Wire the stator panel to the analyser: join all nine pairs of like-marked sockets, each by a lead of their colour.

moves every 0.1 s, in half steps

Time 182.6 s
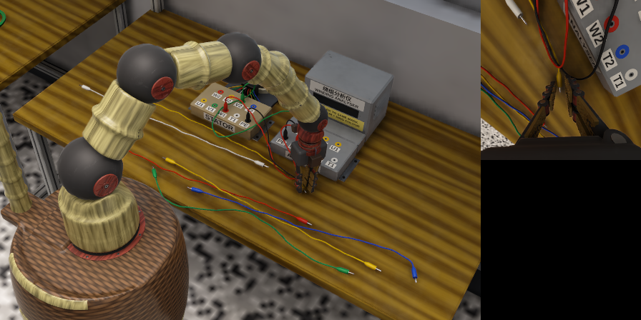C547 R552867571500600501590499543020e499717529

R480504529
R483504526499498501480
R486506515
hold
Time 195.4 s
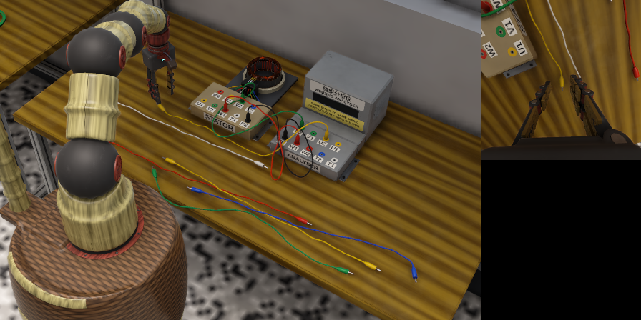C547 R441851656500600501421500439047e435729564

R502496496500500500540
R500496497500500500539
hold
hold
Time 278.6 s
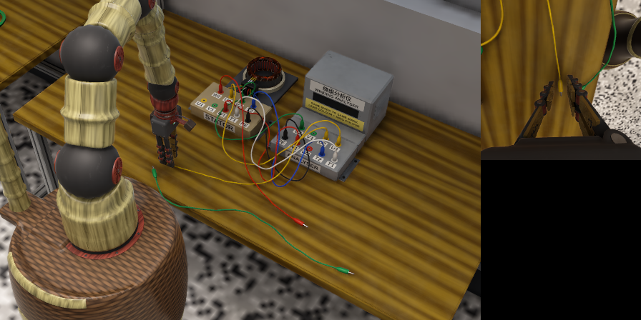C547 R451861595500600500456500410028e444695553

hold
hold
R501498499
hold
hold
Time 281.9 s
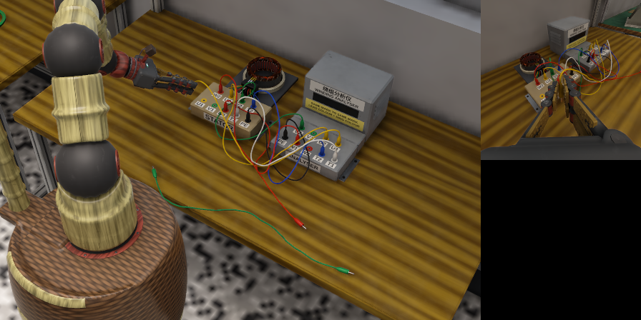C547 R464826635583551522525500403010e415707559

R526514579519464456500
R525536569521464457500
R519558551520464463500
R515570532520466468500
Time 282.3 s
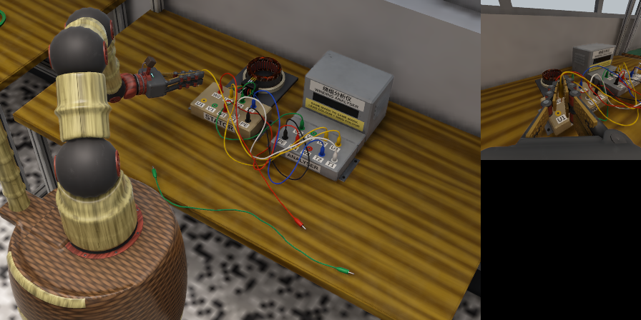C547 R470832652586518549549500413010e417729564

R512574516515472475500
R510572508511478482500
R507556502508486490500
R506536500
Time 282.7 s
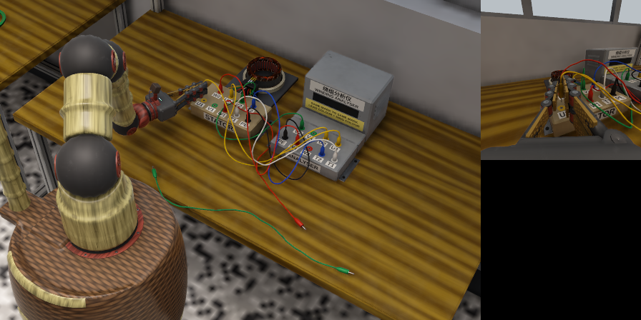C547 R472846655579502562562500421010e421751565

R503514500
hold
hold
hold
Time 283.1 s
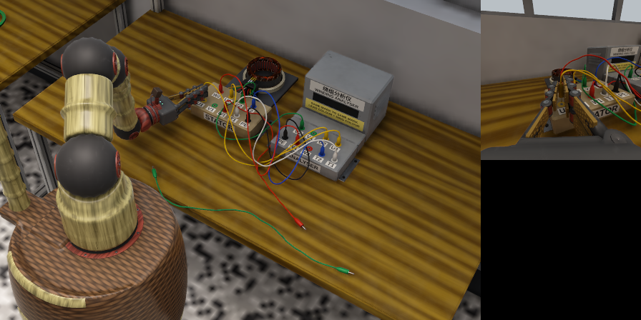C547 R472849656578502562562500422010e421754565

hold
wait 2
R500496494
hold
hold
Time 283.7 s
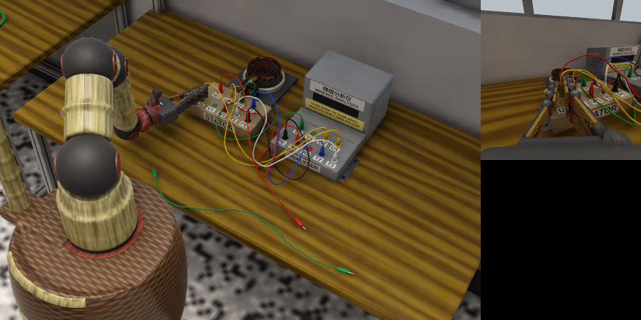C547 R472849655578502562562500422010e421754565

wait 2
R500498497
R500502497
R500506497
R500506497
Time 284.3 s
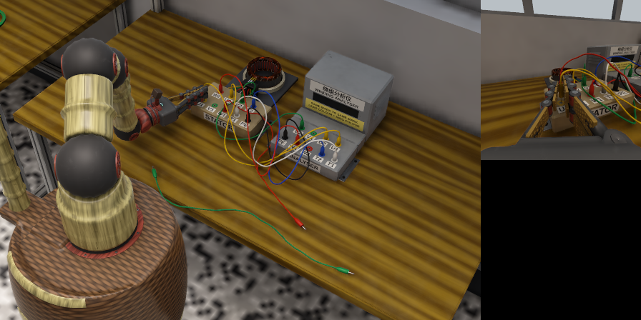C547 R472850655578502562562500422010e421755565

R499506496
R500504494
hold
hold
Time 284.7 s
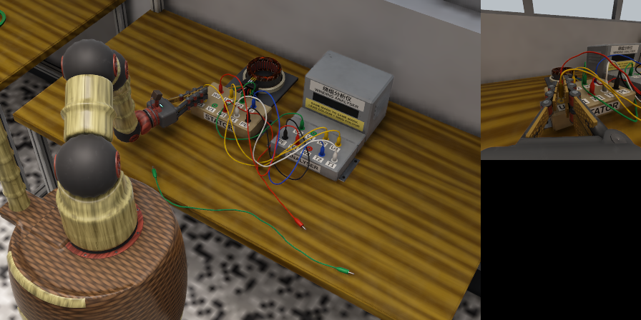C547 R472851655578501562562501422010e421756565

R500512494
R500524494497500500500e502530493
R500532492496500504500
R499536487494500505500
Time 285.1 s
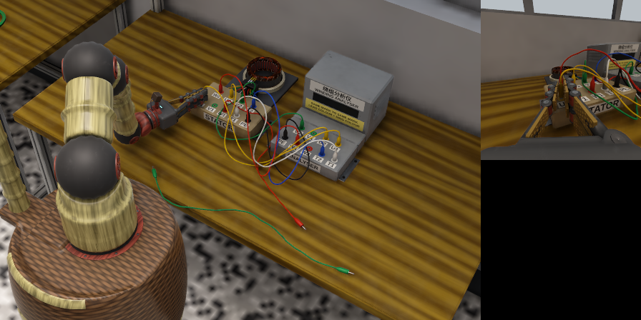C547 R472853655578500562562501422010e421759564

R499546484491500508500
R498554483490500509500
R500550482
R500546482
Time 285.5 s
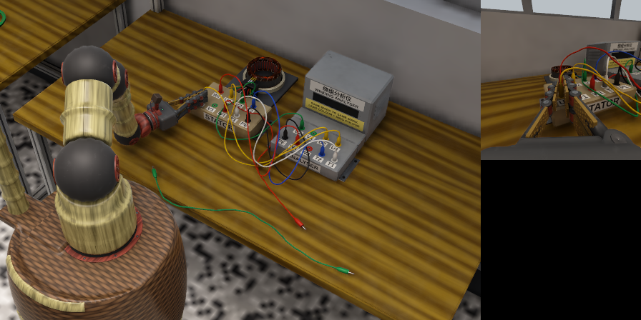C547 R472854655579500562562501421010e421762564

R501524489491498505500
R503502495496498501513
R503496495
R502494496
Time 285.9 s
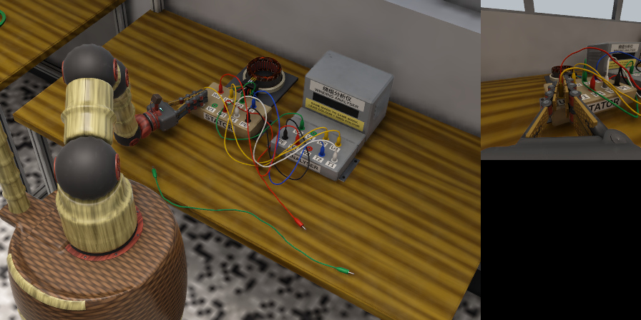C547 R472854655578500562562500422010e421761564

hold
R500494494
hold
hold
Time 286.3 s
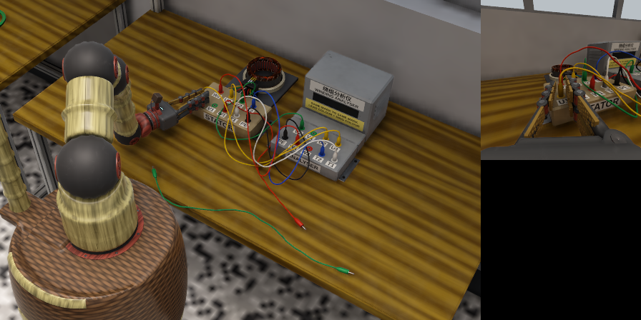C547 R472854655578502562562500422022e421759564

hold
hold
R487492485
R470486473501502501500
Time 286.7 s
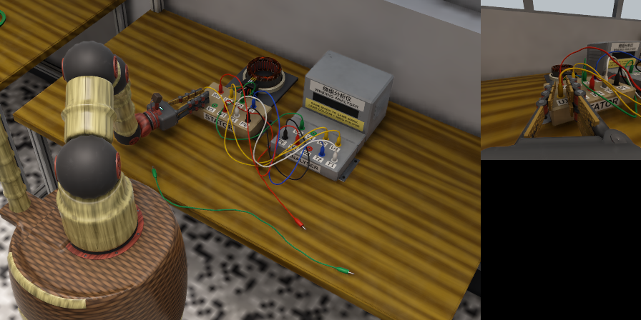C547 R471854654578502562562500422024e421758564

R458472462504508507500
R454456461506516516500
R455444462510524526500
R461438465512530532500
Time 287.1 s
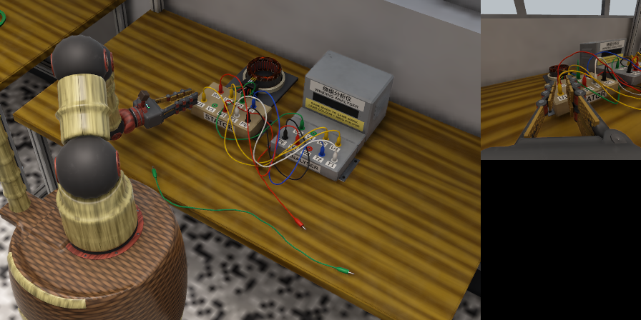C547 R462847647583508555555509417024e412747562

R468434467514536536500
R472432466515540540505
R473438457515540543500
R472448445513540542500
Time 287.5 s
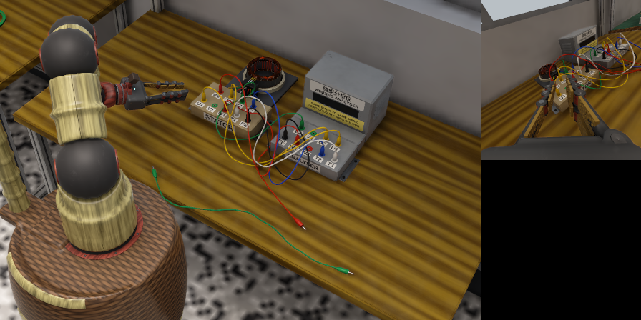C547 R455835640589527536528529408024e407727560

R471466432513540542500
R474482426515540540500
R480500421515540540500
R484510420515540543500
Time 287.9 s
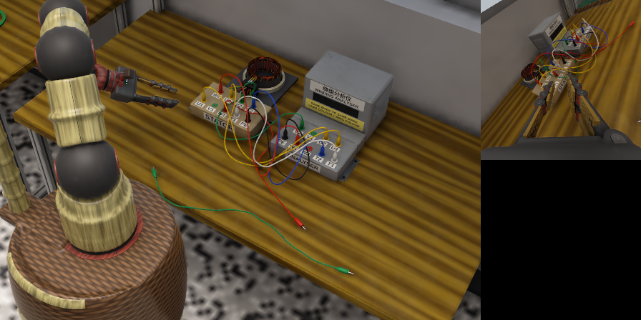C547 R450831628586547519498541409029e406711555

R486516419515542543500
R486518421515542543500
R484520420513540542500
R486520421513538542500
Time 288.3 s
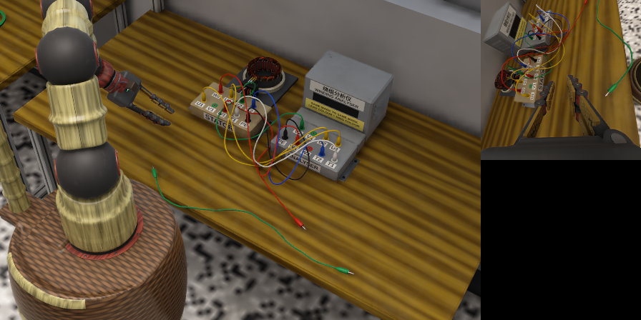C547 R447836610569572502457543421029e412700549

R484520420515540543500
R486522421515540543500
R486526424515540543500
R485534427512538543500
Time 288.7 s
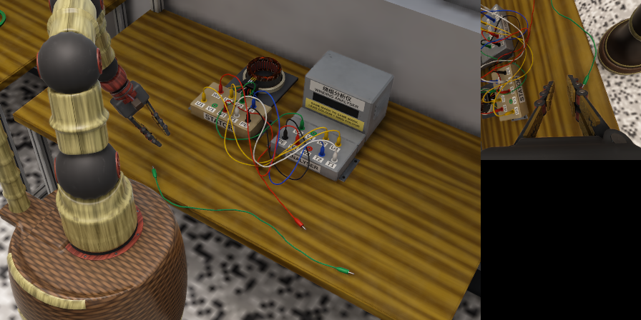C547 R444841595545589495427533440029e419690542

R486544437513538545500
R487554447513538542500
R492564464514536539500
R495566480512532535500
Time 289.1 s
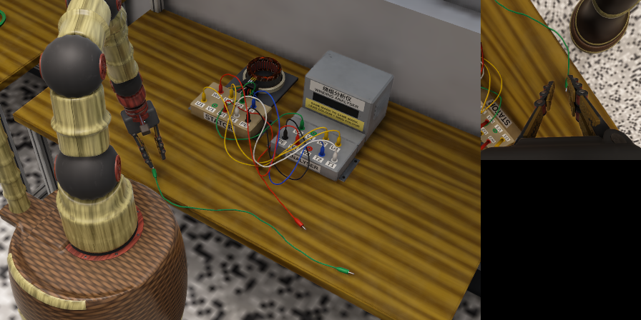C547 R441852584516599496408513464029e429690541

R498554491510526529500
R500534497507518520500
R500516497505510512500
hold
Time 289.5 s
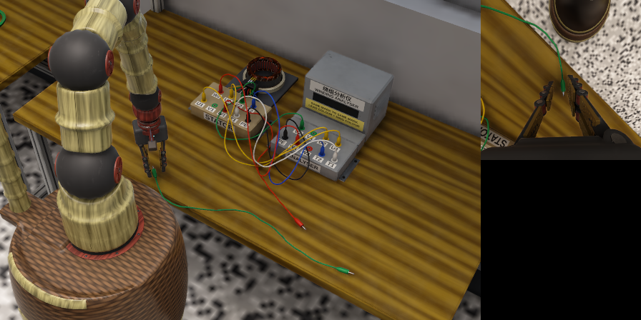C547 R441861583501600500403501477029e436694545

hold
hold
R496514498500496500492
R493530498500492500500
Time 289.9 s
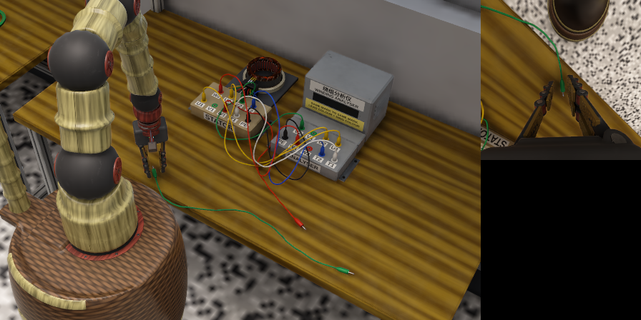C547 R441861583500600500403500478029e436695546

R495538497500492500500
R499528499
R500516497
R502504496501500501474
